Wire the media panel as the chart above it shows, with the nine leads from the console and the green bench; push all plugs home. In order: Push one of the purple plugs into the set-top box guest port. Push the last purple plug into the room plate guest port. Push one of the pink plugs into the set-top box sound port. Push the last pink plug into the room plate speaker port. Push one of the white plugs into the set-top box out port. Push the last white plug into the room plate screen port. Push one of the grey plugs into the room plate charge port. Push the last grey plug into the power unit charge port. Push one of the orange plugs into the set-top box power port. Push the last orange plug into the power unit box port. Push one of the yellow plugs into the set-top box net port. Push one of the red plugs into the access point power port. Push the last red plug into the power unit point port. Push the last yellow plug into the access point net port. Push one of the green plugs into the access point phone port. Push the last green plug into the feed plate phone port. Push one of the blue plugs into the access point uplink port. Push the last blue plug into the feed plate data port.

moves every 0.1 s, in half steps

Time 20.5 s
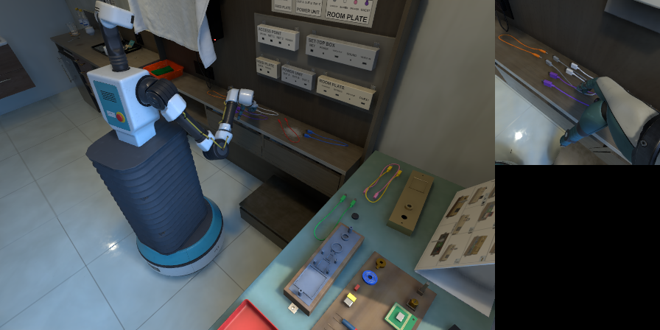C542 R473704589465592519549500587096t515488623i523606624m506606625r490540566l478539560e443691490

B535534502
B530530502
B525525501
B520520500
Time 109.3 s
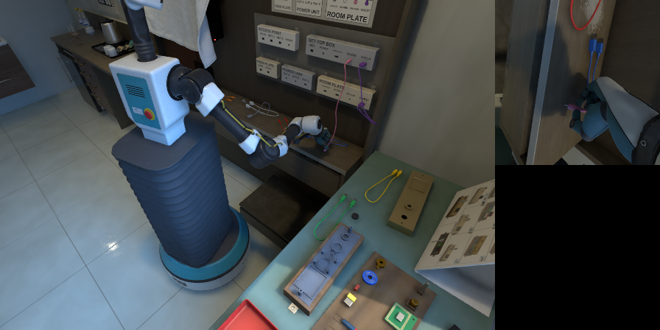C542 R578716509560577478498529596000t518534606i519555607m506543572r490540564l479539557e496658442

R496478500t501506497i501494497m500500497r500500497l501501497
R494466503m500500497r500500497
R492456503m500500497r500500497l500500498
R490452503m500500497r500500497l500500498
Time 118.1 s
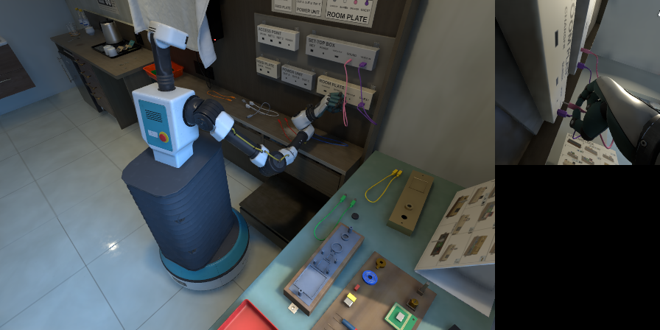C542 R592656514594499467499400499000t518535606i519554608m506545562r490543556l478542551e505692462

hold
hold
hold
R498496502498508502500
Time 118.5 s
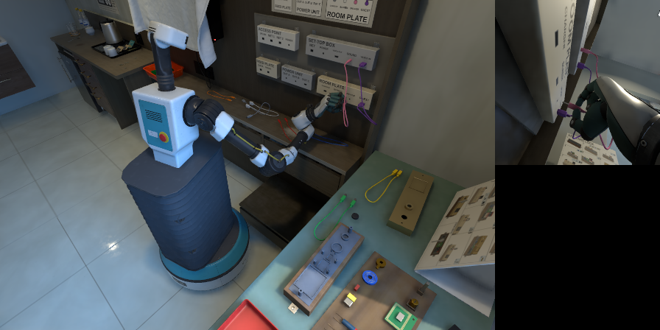C542 R592656514594499467499400499000t518535606i519554608m506545562r490543556l478542551e505692462

R501494506498514504500
R503494508496518504500
R503494508496516502500
R500494504496510502500
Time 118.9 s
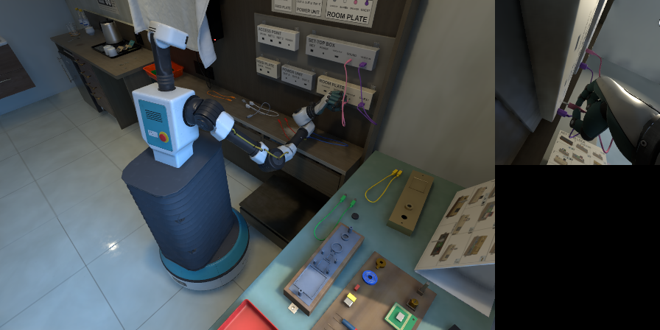C542 R593656515590501456502400501000t518535606i519554608m506545562r490543556l478542551e505694470

hold
hold
hold
hold
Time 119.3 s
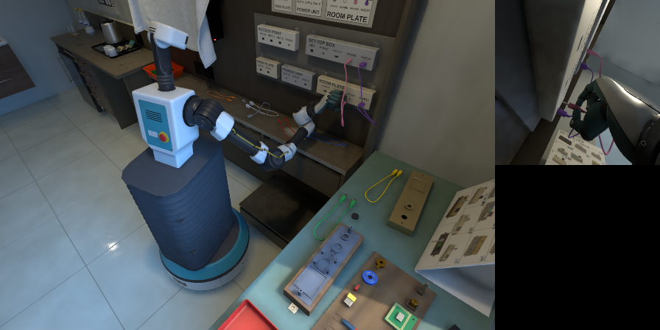C542 R593656515590501455502400502000t518535606i519554608m506545562r490543556l478542551e505694470

R498496500
hold
R500496500500498500500
R500496502
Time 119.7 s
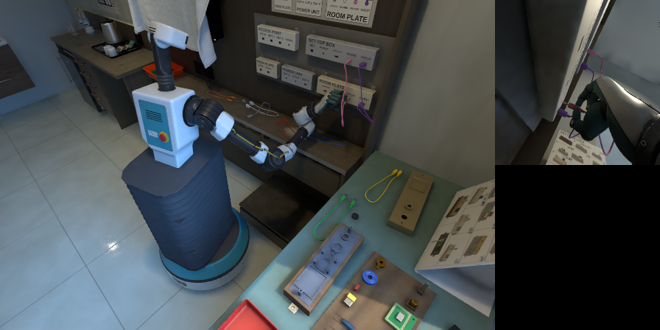C542 R593656515590501456502400502000t518535606i519554608m506545562r490543556l478542551e505694470

R502496502
R500496504
R500496504
R502496504
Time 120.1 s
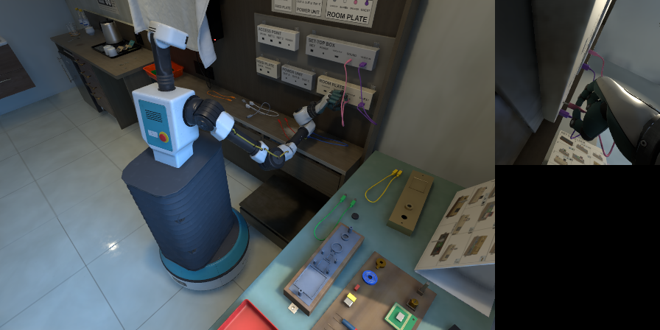C542 R594656516590501456502400502000t518535606i519554608m506545562r490543556l478542551e505694472

R502496504
R502496504t502515492
hold
R500498502
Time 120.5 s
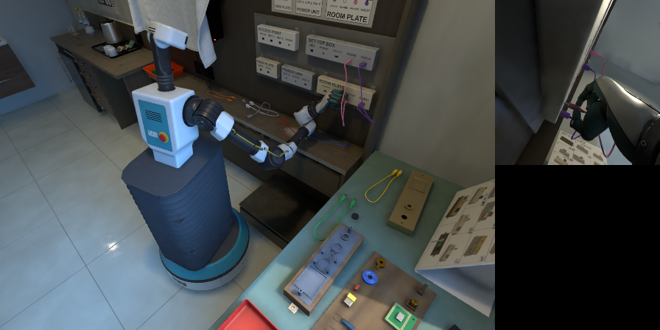C542 R595656516590501456502400502000t518535606i519554608m506545562r490543556l478542551e505693473

hold
hold
hold
hold
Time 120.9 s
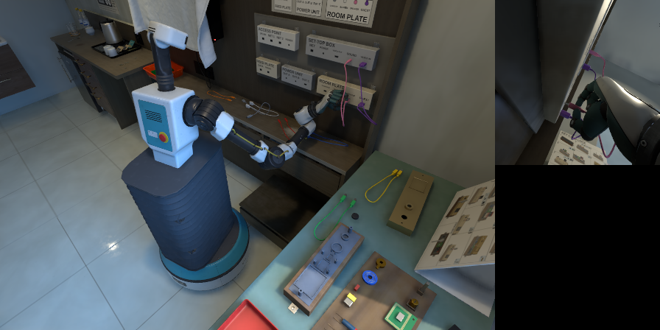C542 R595656517590501456502400502000t518535606i519554608m506545562r490543556l478542551e505693473

hold
R500498504
R505498507t502518489i504482486
R507500511t503519489
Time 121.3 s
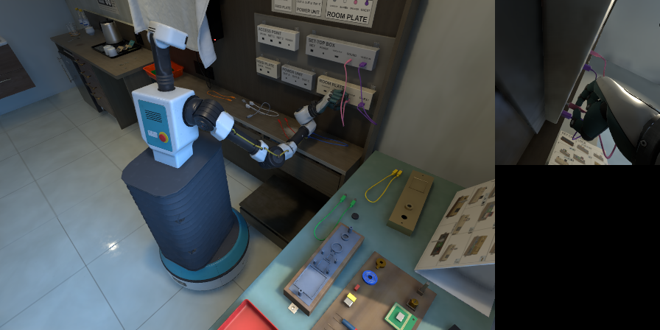C542 R595656517590501456502400501000t517536606i519554608m506545562r490543556l478542551e505693474

R509500511i505481486
R510502513
R510502513
R509502511
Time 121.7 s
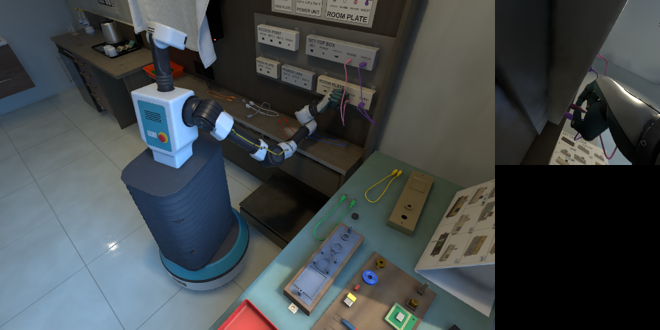C542 R596656518590501456502400501000t516536606i519555609m506545562r490543556l478542551e505693476

hold
hold
R500500502500500500500t503514492i503485489
R498498500t501505498i501494497
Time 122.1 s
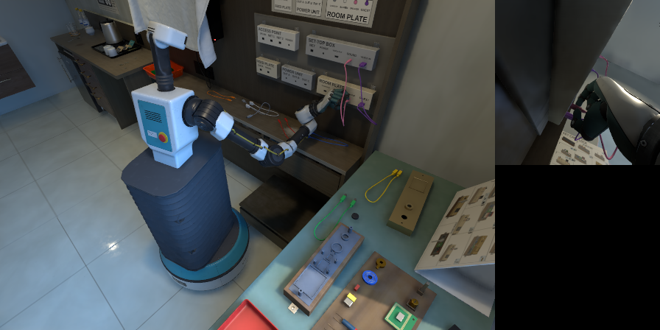C542 R596656519590501456502400501000t517536606i519555609m506545562r490543556l478542551e505693476

R498496500t500499500i500501500
R496496500t500496501i500503500
R487496506t500495501i500505500
R471496513t499488500i498515499m500499505r500498503l500498503
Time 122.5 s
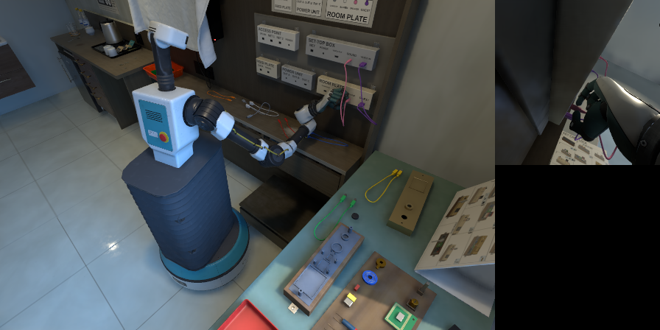C542 R596656519590501456502400501004t516532607i519558609m506545562r490543556l478542551e505694476

R451494528t500491501i498513499m500498507r500496505l501497505
R436494541t501495500i499508499m500499508r500499505l501497505
R424496555i500501500m500500506r500500503l501499504
R418496562t500501499i500499500m500500505r500500502l500500504
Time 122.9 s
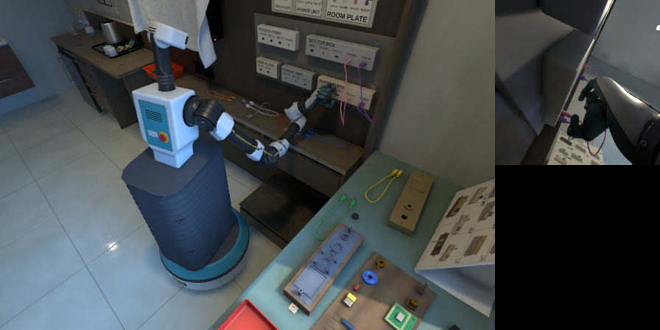C542 R582656529590501456502400501018t517524607i517570608m506544572r490541562l479539557e499699482

R416494560500502498500t500501499r500500502
R417490550498504496500r500500502
R418480519491508495500r500500502
R418468485485514492500r500500502
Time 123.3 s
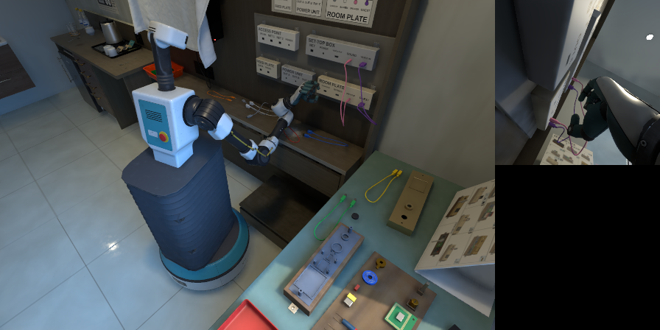C542 R567654537588499453500400504017t517525606i517569608m506543574r490541564l478539559e490704490

R418456449479520490500r500500502
R421446424475526489500
R425440410472528487500
R429442409475526489500
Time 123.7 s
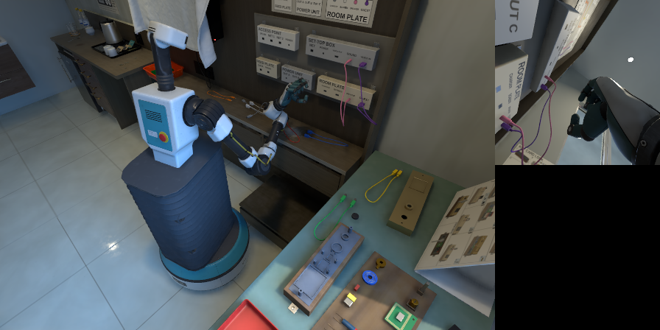C542 R549643521578482440495403523016t517525606i517569608m506543574r490541566l478539559e489706476

R438448418479522490500
R452456435485518492500
R472472463491512495500
R488488487
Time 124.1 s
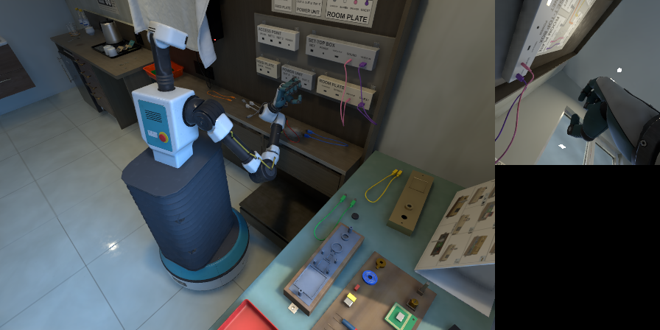C542 R541636509571473435494406533016t517525606i517569608m506543574r490541566l478539559e495701460

hold
hold
hold
Rt500499501i500501502m500500501
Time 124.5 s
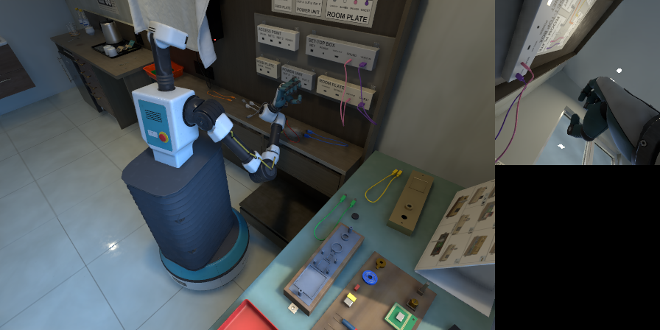C542 R541636509570473434494406533016t517525606i517569608m506543574r490541566l478539559e495701460

Rt501494509i500508511m499501512
Rt501481517i501522517m498515535
Rt501471516i504530513m499537546
Rt498471507i506522505m501557536
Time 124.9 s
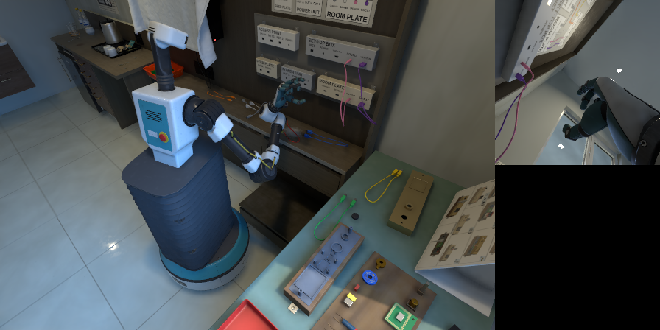C542 R541636509570473434494406533067t518501625i519598626m505567618r490541566l478539559e495701460

Rt497483500i506510500m502547516
Rt498492498i503505499m501528502
hold
hold
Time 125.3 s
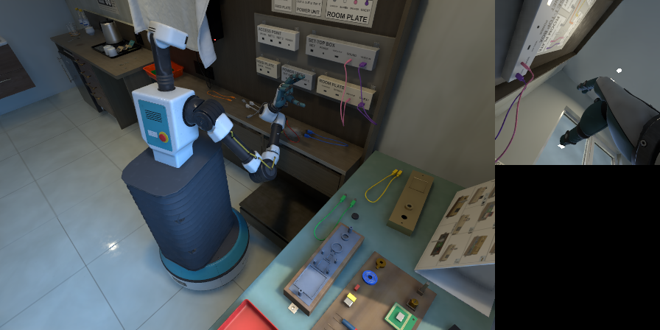C542 R541636509570473434494406533096t516489623i523605624m506605625r490541566l478539559e495701460

Rm500501500
B501502502
B506511511
B514524524
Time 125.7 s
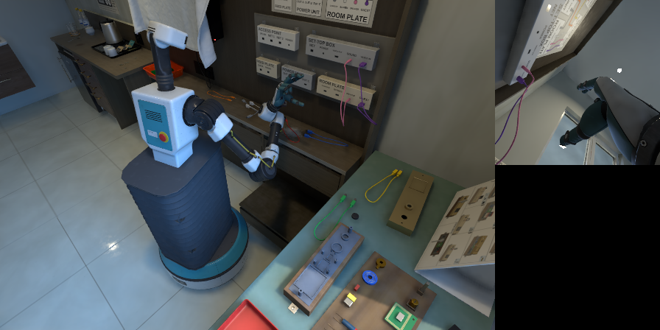C542 R539636514572473436493405532096t515488623i523605624m506606625r490541566l478539559e494701464

B520537536
B524545544
B525547546
B524543543
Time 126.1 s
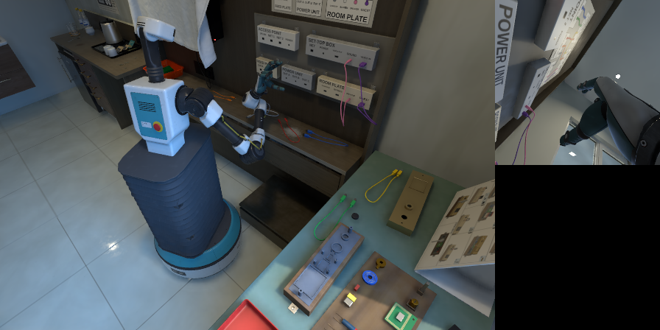C542 R522635548578472444489406532096t516488623i523606624m506606625r490541566l478539559e484701493

B519534534
B511521521
hold
hold
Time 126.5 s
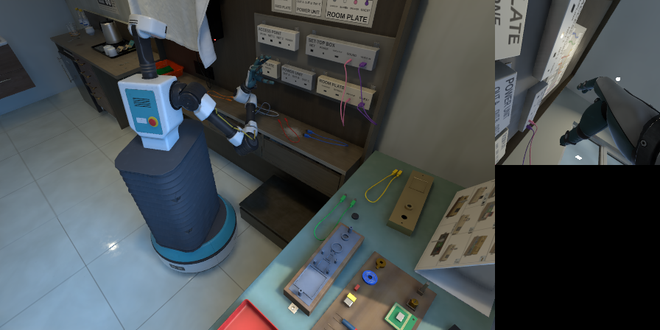C542 R511635566582472450487406531096t516488623i523606624m506606625r490541566l478539559e478700507

hold
hold
hold
hold
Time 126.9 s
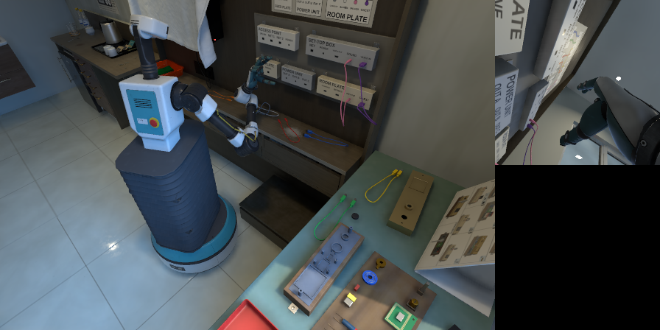C542 R512636565582473450487406531096t516488623i523606624m506606625r490541566l478539559e477701507

hold
hold
hold
hold
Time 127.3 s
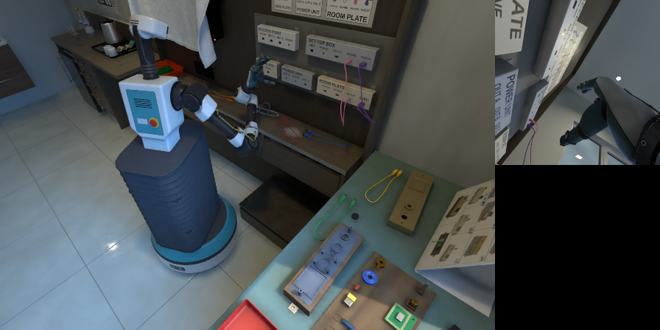C542 R512636564582473450487406531096t516488623i523606624m506606625r490541566l478539559e477701507

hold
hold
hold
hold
